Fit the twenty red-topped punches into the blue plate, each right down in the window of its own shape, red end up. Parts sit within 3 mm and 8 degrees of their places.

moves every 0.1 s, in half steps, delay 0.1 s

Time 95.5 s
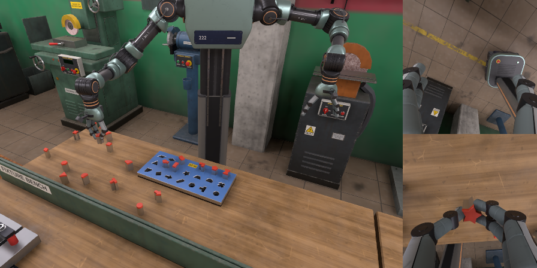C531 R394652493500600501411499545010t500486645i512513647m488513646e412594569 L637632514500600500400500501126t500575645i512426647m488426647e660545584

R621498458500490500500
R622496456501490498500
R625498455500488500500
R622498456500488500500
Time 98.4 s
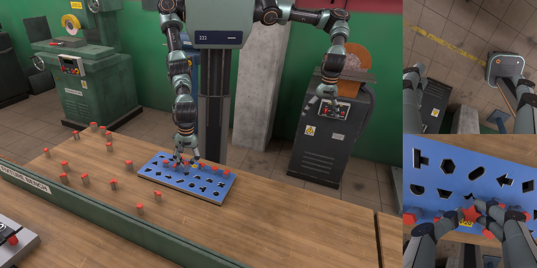C531 R487660457499600501401499516010t500486645i512513647m488513646e477591535 L637632514500600500400500501126t500575645i512426647m488426647e660545584

R501508503498498503500
R501508503
R499510502499500502500
R497508501
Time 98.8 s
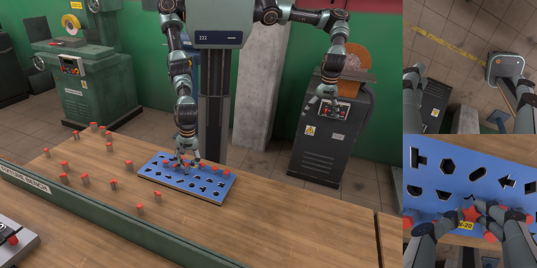C531 R487663457496600500401497516010t500486645i512513647m488513646e478591535 L637632514500600500400500501126t500575645i512426647m488426647e660545584

R498510503
R498510503
R498512503
R498514503
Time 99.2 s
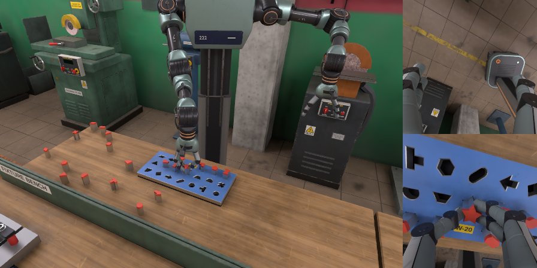C531 R487666457496600500401496516010t500486645i512513647m488513646e477590534 L637632514500600500400500501126t500575645i512426647m488426647e660545584

R498510503
R498506503
hold
hold
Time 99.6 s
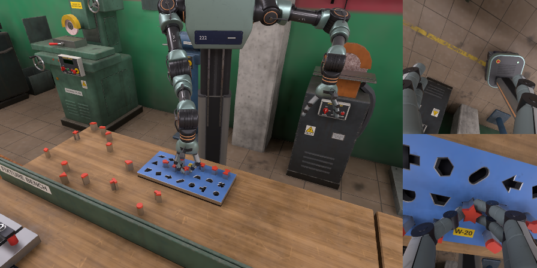C531 R487668457496600499401496516010t500486645i512513647m488513646e477590534 L637632514500600500400500501126t500575645i512426647m488426647e660545584

R498500503t500507497i500493497m500494498
Rt500502499i500498499m500498499
R498498503t500499500i500501500m500501500
Rt500498500i500502500m500502500
Rt500497500i500503500m500503500
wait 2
Ri500502500
R499494502
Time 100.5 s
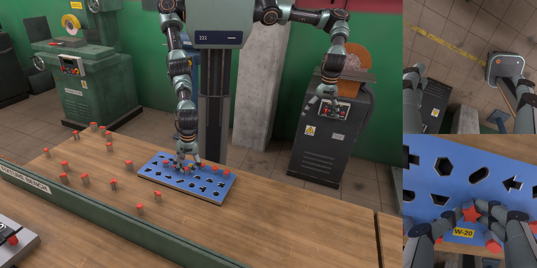C531 R487668457496600499401496516017t500482645i512516647m488517646e477590534 L637632514500600500400500501126t500575645i512426647m488426647e660545584

R499482502
R496468502t500496500i500504500m500504500
R490454508500502500500t500495500i500505500m500505500
R480448513500506500500
